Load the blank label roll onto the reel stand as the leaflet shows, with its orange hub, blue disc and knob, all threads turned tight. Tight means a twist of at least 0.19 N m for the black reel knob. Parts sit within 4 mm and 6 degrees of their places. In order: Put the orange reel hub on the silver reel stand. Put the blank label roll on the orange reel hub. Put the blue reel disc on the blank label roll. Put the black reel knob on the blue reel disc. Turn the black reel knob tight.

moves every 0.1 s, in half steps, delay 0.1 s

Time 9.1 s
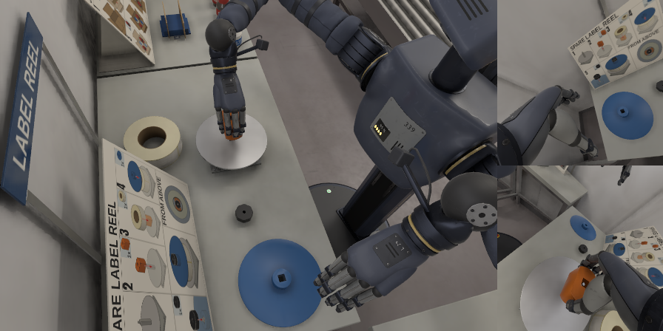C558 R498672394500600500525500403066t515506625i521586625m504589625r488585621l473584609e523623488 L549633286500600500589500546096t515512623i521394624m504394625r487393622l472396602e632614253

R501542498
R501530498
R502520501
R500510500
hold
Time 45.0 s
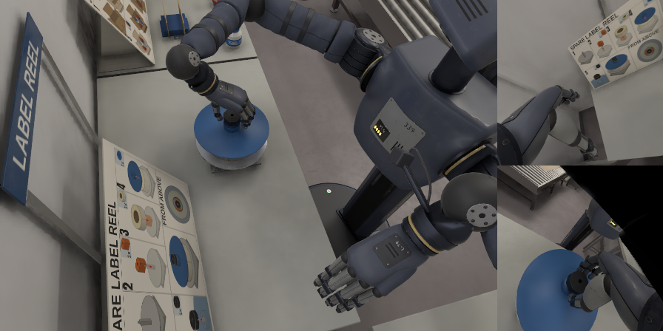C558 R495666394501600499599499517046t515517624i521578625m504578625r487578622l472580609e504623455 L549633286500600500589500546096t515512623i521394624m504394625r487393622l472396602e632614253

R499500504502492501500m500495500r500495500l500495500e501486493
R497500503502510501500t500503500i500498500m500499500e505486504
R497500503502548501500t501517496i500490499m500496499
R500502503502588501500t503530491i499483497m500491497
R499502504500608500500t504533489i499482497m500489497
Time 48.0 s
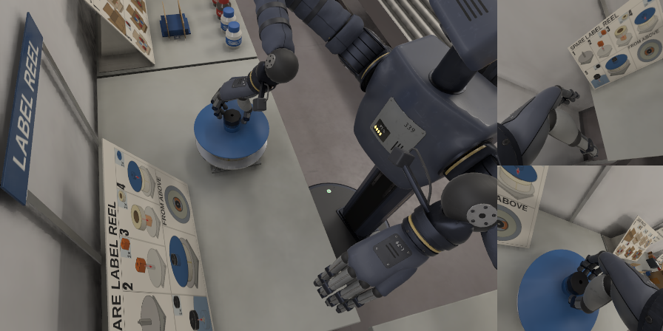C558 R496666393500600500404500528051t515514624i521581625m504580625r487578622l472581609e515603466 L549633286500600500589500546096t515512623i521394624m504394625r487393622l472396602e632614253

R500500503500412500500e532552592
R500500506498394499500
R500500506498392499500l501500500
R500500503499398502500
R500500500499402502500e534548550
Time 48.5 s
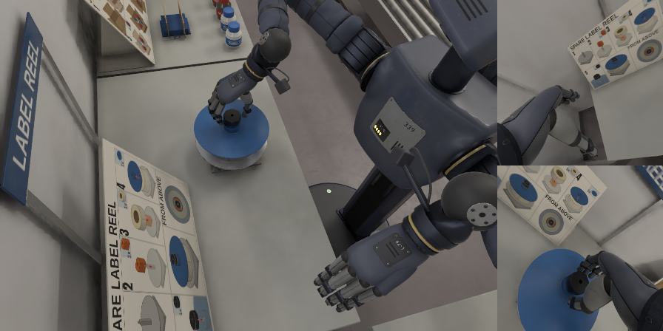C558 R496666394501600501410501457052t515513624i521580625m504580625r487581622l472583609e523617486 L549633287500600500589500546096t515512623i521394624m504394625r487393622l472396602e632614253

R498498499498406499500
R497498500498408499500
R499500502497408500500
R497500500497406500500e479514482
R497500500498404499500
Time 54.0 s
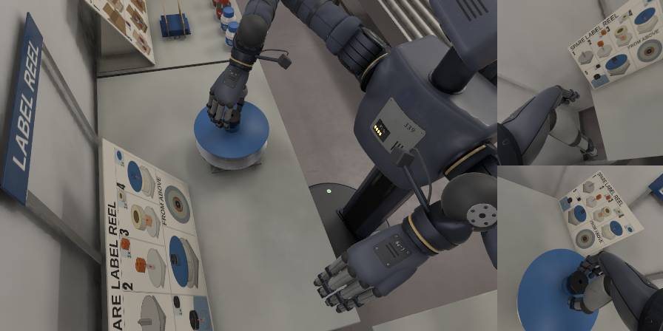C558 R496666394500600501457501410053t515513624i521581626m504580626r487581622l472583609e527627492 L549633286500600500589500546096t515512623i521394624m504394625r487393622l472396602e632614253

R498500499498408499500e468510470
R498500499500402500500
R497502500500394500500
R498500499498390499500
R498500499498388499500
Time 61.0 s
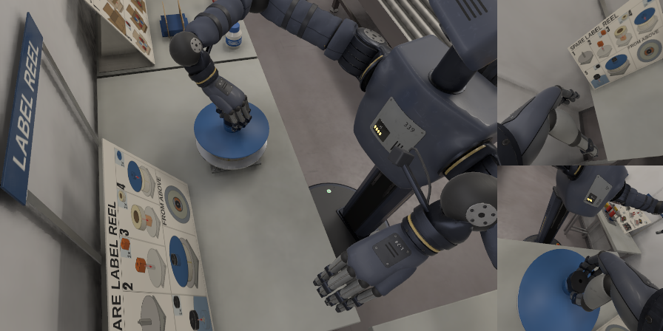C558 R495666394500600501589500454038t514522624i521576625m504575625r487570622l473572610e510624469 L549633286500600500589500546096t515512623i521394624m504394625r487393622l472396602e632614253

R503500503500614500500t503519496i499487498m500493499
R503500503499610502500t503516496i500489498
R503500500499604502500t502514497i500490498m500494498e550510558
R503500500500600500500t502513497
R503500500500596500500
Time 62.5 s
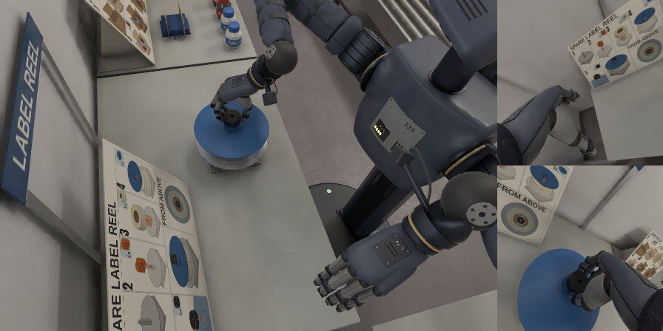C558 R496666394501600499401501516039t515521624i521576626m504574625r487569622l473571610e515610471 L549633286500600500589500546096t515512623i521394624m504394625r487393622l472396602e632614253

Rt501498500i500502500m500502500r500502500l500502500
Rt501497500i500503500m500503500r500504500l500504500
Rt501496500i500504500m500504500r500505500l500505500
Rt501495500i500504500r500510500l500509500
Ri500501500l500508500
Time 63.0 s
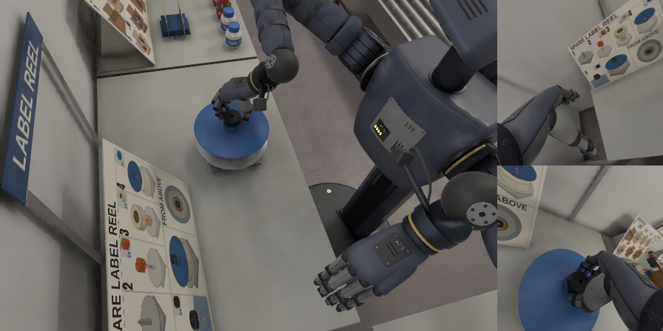C558 R496666394500600500404500528047t514517624i521580626m504578625r487573622l473575610e513608466 L549633286500600500589500546096t515512623i521394624m504394625r487393622l472396602e632614253

R502500501500486500500
R500500503500446500500
R500500503500408500500i500499500
R502498504500394500500e548562601
R502498504500392500500
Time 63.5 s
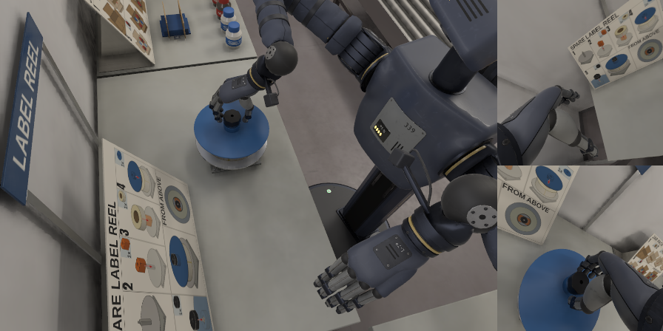C558 R496666393500600500400501493052t515513624i521581626m504580625r487581622l473582610e517614477 L549633286500600500589500546096t515512623i521394624m504394625r487393622l472396602e632614253

R499498502500398500500
R497500500497404500500
R499500502497406500500
R499500502498408499500e510514513
R499500502498410499500
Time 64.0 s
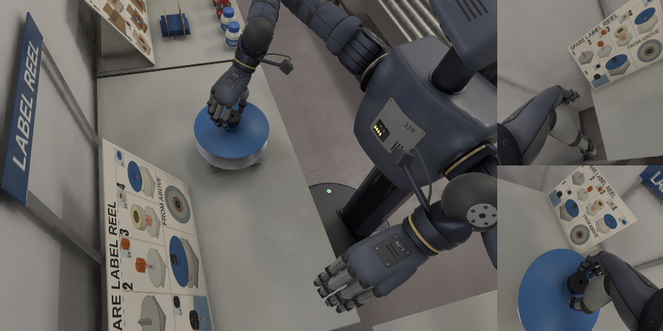C558 R496666394500600501445501416052t515513624i521580626m504580625r487581622l473582610e527627492 L549633286500600500589500546096t515512623i521394624m504394625r487393622l472396602e632614253

R497500500498408499500
R498500499498406499500
R498500499498400499500
R498500499500392500500
R498500499500388500500
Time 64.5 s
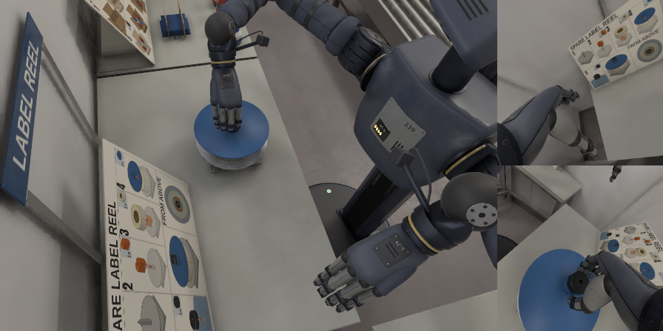C558 R496666394500600501528501404052t515513624i521580626m504580625r487581622l473582610e521626486 L549633286500600500589500546096t515512623i521394624m504394625r487393622l472396602e632614253

R498500499500388500500
R498500499500388500500e450488411
R500500497500388500500t500503500i500497500m500497500r500497500l500499500e457478406
R500500497500386500500t501505500m500499500l500497500
R498500499502390501500t500502500i500498500m500498500r500498500l500500499e472486416
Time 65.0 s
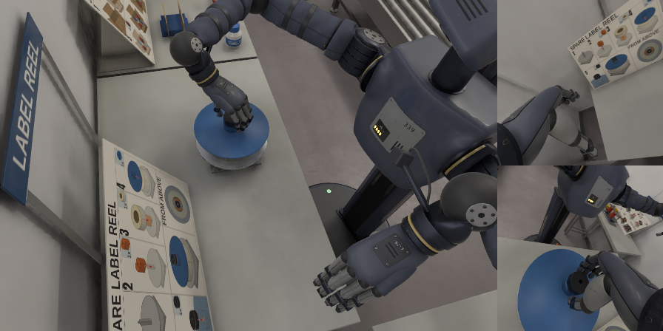C558 R495666394500600499597500474051t515514624i521580626m504579625r487581622l473582610e507623465 L549633286500600500589500546096t515512623i521394624m504394625r487393622l472396602e632614253

R500500500504422501500t500504500i500495500m500495500r500495500l500497500
R500500500503460503500t500504500i500495500r500495500l500496500
R500500503502490501500i500499500m500495500r500495500l500495500
R497500503502506501500t500499500m500499500r500497500l500496500
R497502503502542501500t501511498i500492499m500497499r500496500l500495500
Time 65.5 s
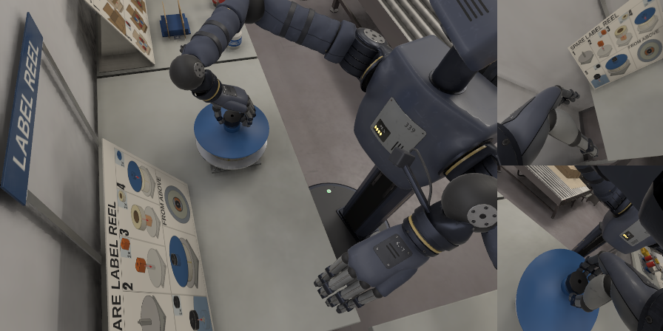C558 R496666393500600500595500532042t515518624i521577626m504574625r487574622l473577609e503622453 L549633286500600500589500546096t515512623i521394624m504394625r487393622l472396602e632614253

R499502502500584500500t502524494i500485497m501494498e519502558
R499500504500608500500t503533490i499481496m501490497
R500500506499614502500t503530491
R502498504499614502500t504528492i499482496r500498500l500498500e546506594
R503498503500614500500t504525494i500483497
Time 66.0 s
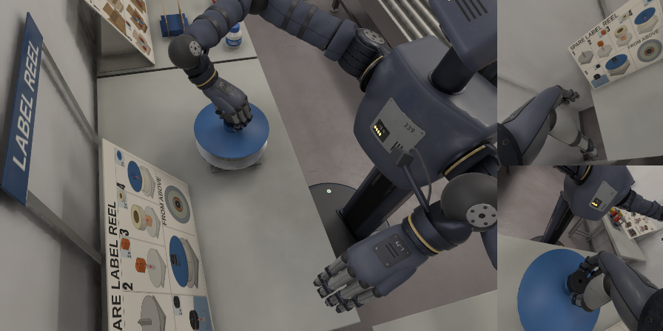C558 R495666394500600501592500461038t513521624i521576626m504574625r487570622l473572609e509623467 L549633286500600500589500546096t515512623i521394624m504394625r487393622l472396602e632614253

R503500503500614500500t504522495i500485497m500491498
R503500503499612502500t504519495i499487497m500492498
R503500503499608502500t504516497i499489498m500493499
R504500501499604502500t504514497i499490498m500494499e545510549
R503498500499598502500
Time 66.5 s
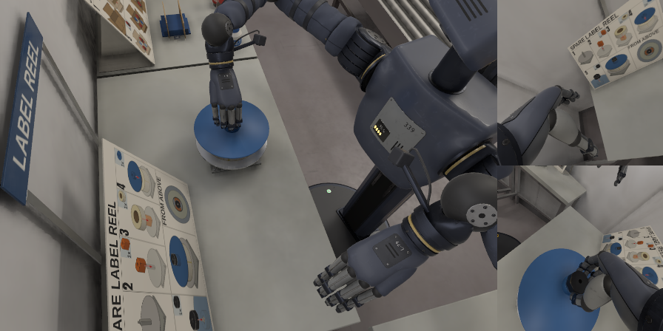C558 R496666394500600501515501401039t514521624i521576625m504574625r487568622l473570609e522627488 L549633286500600500589500546096t515512623i521394624m504394625r487393622l472396602e632614253

R503498500500594500500
R504498498500592500500t503515497
R504500498499592502500e495478490
R504498498500592503500
R504498498502598501500t503516496i499489498
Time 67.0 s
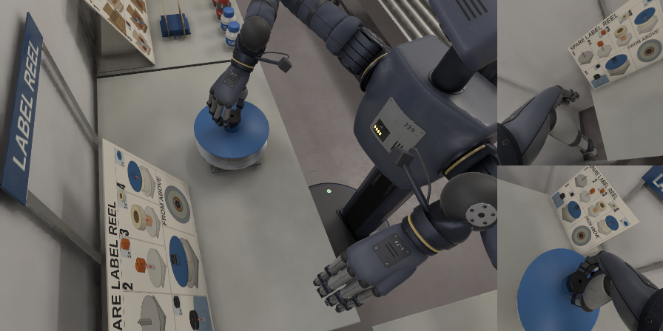C558 R496666394501600500435501424039t515520624i521576625m503574625r487568622l473570609e526626492 L549633286500600500589500546096t515512623i521394624m504394625r487393622l472396602e632614253

R503500497502604501500e454438427
R503498497502608501500
R501498496502610501500t502518496i500487498m501493498e453430392
R501498496502588501500t501509499i500493499m500497499
R501498496502546501500t500500501i499500500m500500501
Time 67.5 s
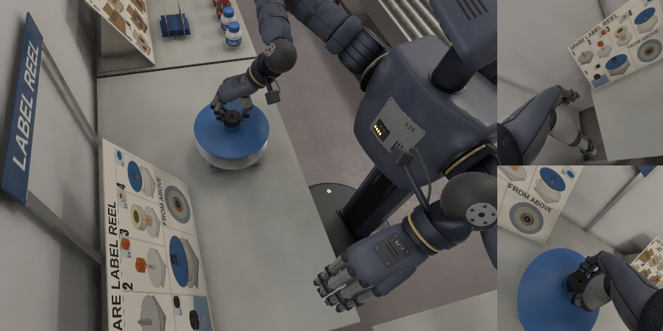C558 R496667394501600500400501509039t515521624i521576625m503574625r487568622l473570609e515611473 L549633286500600500589500546096t515512623i521394624m504394625r487393622l472396602e632614253

Rt501499500i500502500m500501500r500502500l500502500
Rt502497500i500503500m500502500r500503500l500503500
Rt502497499i500504500m500503499r500505500l500505500
Rt501495500i500504500m500505500r500509500l500509500
R500500500t500496500i500501500r500510500l500510500
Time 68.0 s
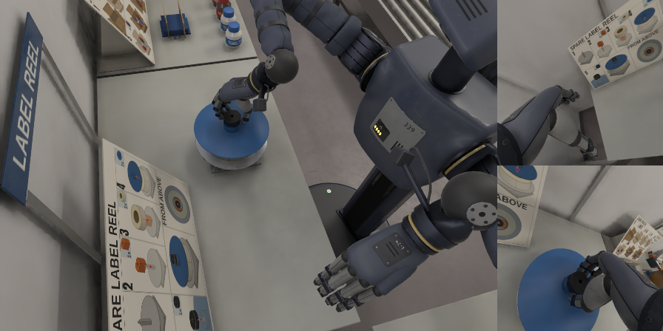C558 R496666394501600500404500528046t515517624i521579625m503577626r487571622l473573609e513608466 L549633286500600500589500546096t515512623i521394624m504394625r487393622l472396602e632614253

R500500503500492500500m501502500
R500500503500454500500
R502500501500414500500e533544585
R502500504497396500500
R500500506497396500500
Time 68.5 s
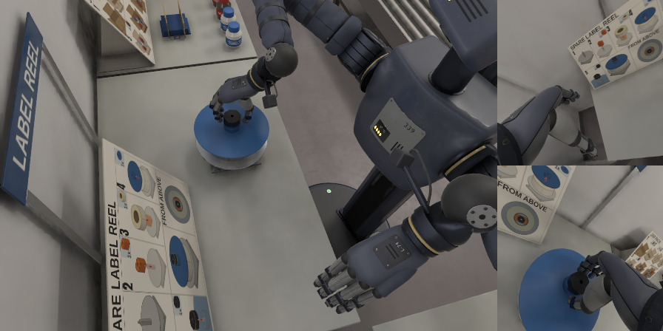C558 R496667393501600501400501497052t515514624i521581625m504580625r487581622l473583609e516612475 L549633286500600500589500546096t515512623i521394624m504394625r487393622l472396602e632614253

R500500503499398502500
R498500499500402500500e537542552
R497498500498404499500
R497498500497406500500
R499500502497408500500
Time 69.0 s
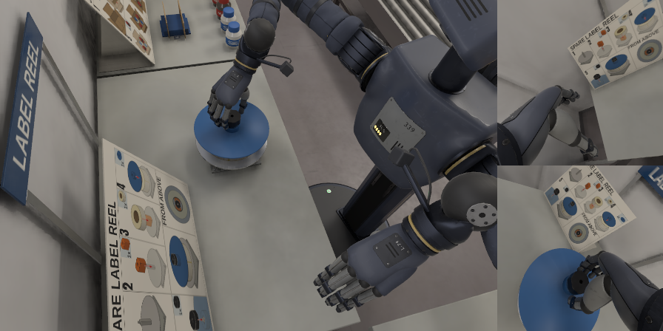C558 R496666394501600502442502418052t515514624i521581625m504581625r487581622l473583609e526626492 L549633286500600500589500546096t515512623i521394624m504394625r487393622l472396602e632614253

R497500500498410499500
R497500500498406499500
R498500499498400499500
R498500499500396500500
R498500499500394500500
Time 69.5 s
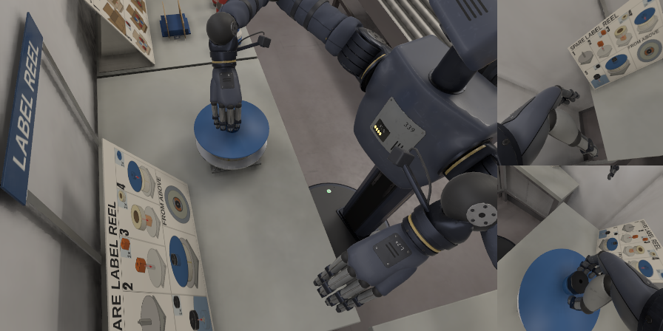C558 R496666394500600501525501403052t515514624i521581625m504581625r487581622l473583609e521627487 L549633286500600500589500546096t515512623i521394624m504394625r487393622l472396602e632614253

R498500499500394500500
R498500499500394500500e450486416
R498500499500394500500t500502500m500499500r500497500l500497500
R500500497500396500500t500509500i500496500m500498500
R500502497503410500500t500507500i500494500m500494500r500495500l500496500e473490427
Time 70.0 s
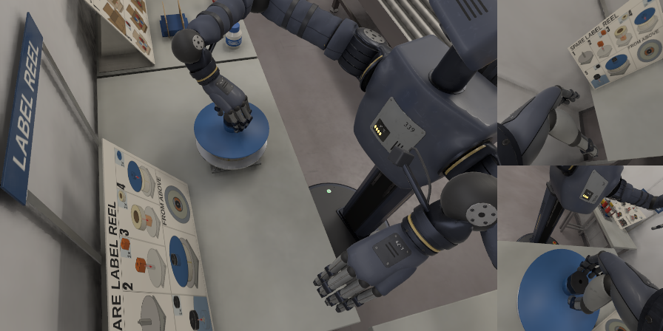C558 R495666394500600499594500466051t515514624i521581625m504580625r487581622l473582609e508624467 L549633286500600500589500546096t515512623i521394624m504394625r487393622l472396602e632614253

R500502500503444500500t500510500i500488500m500488500r500489500l500489500
R499500502502478501500t500507499i500496499m500498499r500496500l500496500
R499500502502498501500t500522495i500490498m500498498
R499500502502522501500t502535488i500483496m500494497
R500500503502562501500t502535488i500481496m500492498
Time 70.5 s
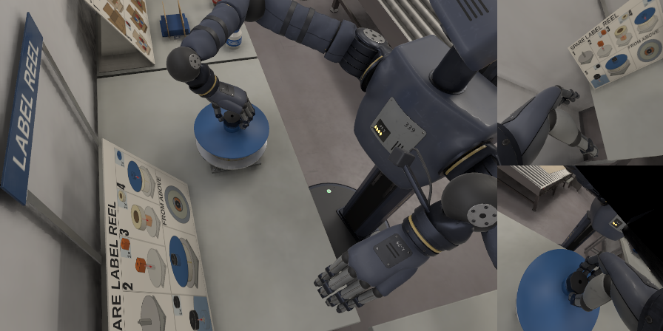C558 R495666394501600500600499509041t516520624i521577625m504576625r487573622l472575609e504623457 L549633286500600500589500546096t515512623i521394624m504394625r487393622l472396602e632614253

R503500503500596503500t504536487i499478495m500488497r500497500l500497500e530504575
R503498503499608502500i498477494
R503498503500610500500l500497500
R503500500500610500500e553512586
R503500500499610502500
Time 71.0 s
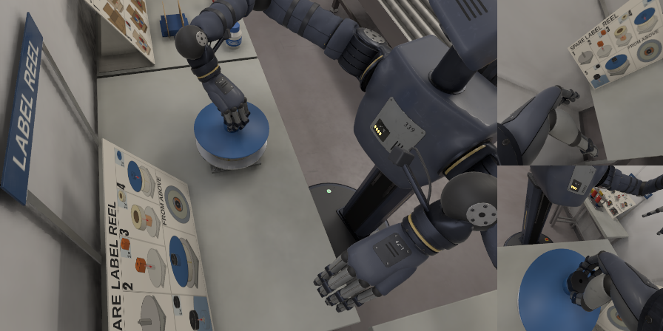C558 R495667394500600501576500435039t514522624i521576625m503576625r487571622l472573609e512626475 L549633286500600500589500546096t515512623i521394624m504394625r487393622l472396602e632614253

R503498500499608502500
R503498500499604502500
R503498500500598500500e540504542
R501498498500594500500
R503498497500592500500
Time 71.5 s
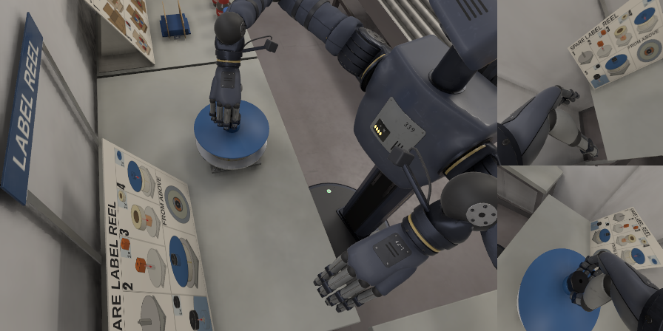C558 R496667394500600500489501401038t515522624i521576625m503575625r487571622l472572609e525628491 L549633286500600500589500546096t515512623i521394624m504394625r487393622l472396602e632614253

R503498497500592500500
R501498498500594500500
R500498497502596501500e470460461
R500498497502588501500
R500498497502552501500
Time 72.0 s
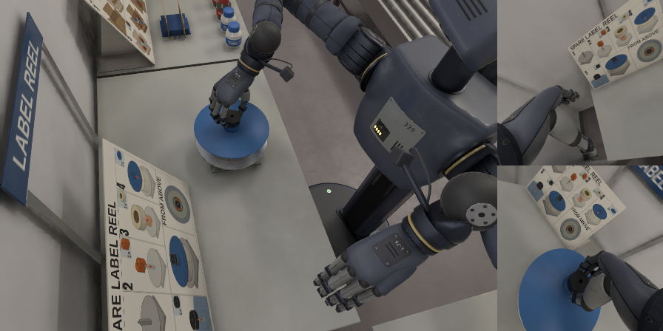C558 R496667394500600500418500443038t514522624i521576625m503575625r487571622l472572609e524624489 L549633286500600500589500546096t515512623i521394624m504394625r487393622l472396602e632614253

hold
Rt507536487i499478495
hold
R500498500501506498500
R500498500500518500500
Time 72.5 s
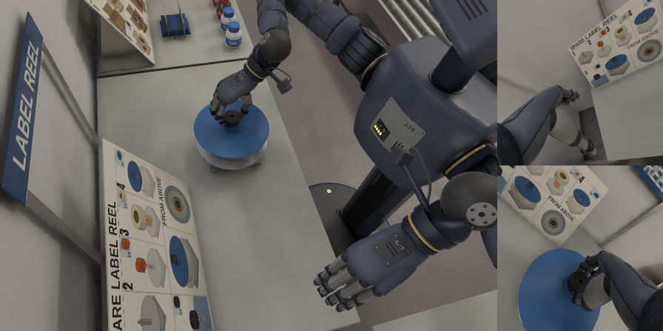C558 R496667394500600500407500463038t514522624i521576625m503575625r487571622l472572609e521621485 L549633286500600500589500546096t515512623i521394624m504394625r487393622l472396602e632614253

R498498499500528500500
R498498499500534500500e485474469
R498498499500536500500
R498498499503536500500t508536486m501489497
R500498500501534498500
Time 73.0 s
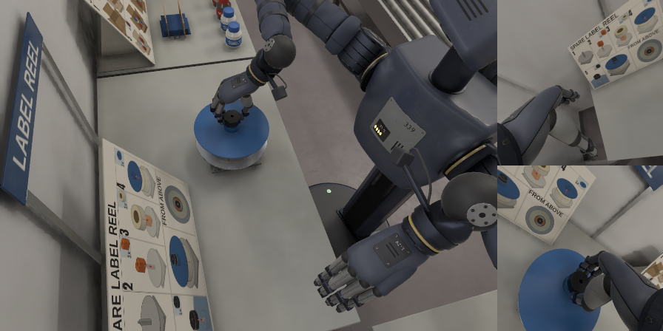C558 R496667394500600500401500485038t512522624i522576625m503576625r487571622l472572609e518616479 L549633286500600500589500546096t515512623i521394624m504394625r487393622l472396602e632614253

R499498502500534500500
R499498502500536500500t511536486
R500498500501536498500
R498498499501534498500e488478464
R499498502502524501500t513536486i497477494
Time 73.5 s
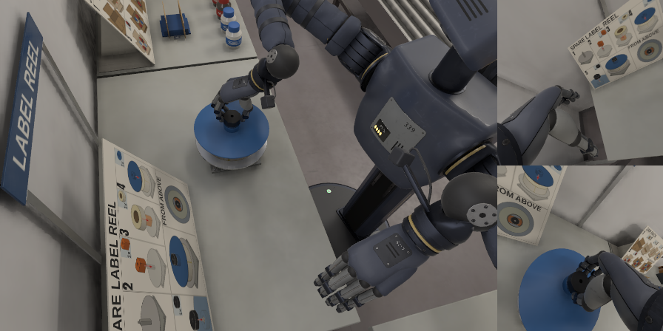C558 R496667394500600500401500516038t511523624i522576625m504576625r487571622l472572609e513612470 L549633286500600500589500546096t515512623i521394624m504394625r487393622l472396602e632614253

R499498502502516501500
R499498502501514498500t516536486
R499498502501514498500
R499498502500516500500t518535486
R499498502500514500500
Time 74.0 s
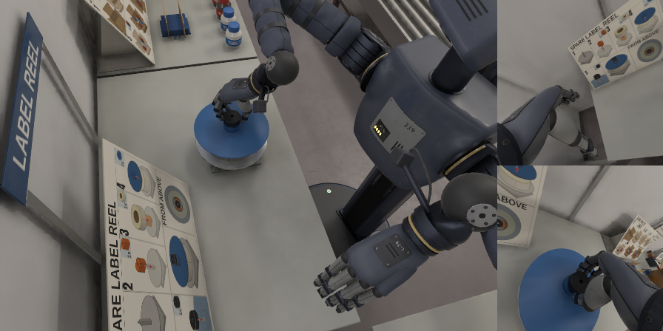C558 R496667393500600501405500530038t509523624i522576625m504576625r487571622l472572609e512610465 L549633286500600500589500546096t515512623i521394624m504394625r487393622l472396602e632614253

hold
Rt520535487i497479495
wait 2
R500498500500506500500t514524493i498486497m500493498
Rt504506500i500497500m500498500
Rt500499500i500501500m500501500r500501500l500501500
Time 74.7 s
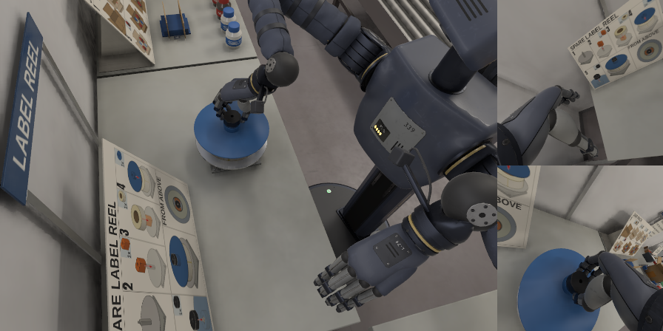C558 R496667394500600500406499534038t509523624i522576625m504576625r487571622l472572609e512609464 L549633286500600500589500546096t515512623i521394624m504394625r487393622l472396602e632614253

Rt500498500i500502500m500503500r500503500l500503500
Rt501497500i500504500m500504500r500504500l500504500
R500496500t502494500i500505500m500505500r500507500l500507500
R500480500t504487500i499510500m500509500r500512500l501510500
R500462500t505490500i499506500m500506500
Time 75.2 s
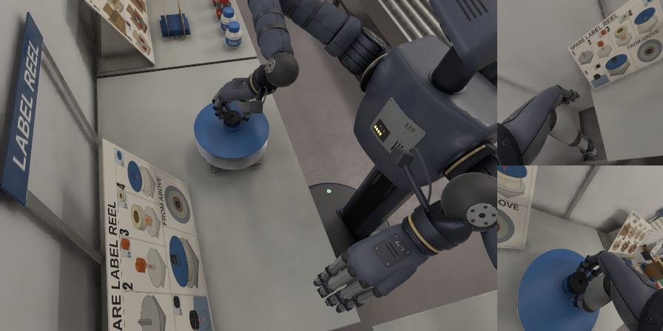C558 R496666394500600500407499536047t509518624i522580626m504580625r487575622l472577610e512609464 L549633286500600500589500546096t515512623i521394624m504394625r487393622l472396602e632614253

R500446494500494500500t504495500i499501500m500502500l500505500
R499440486500488500500l500503500
R498448480500480500500t502500500e512478502
R497460476500470500500
R496468473500466500500
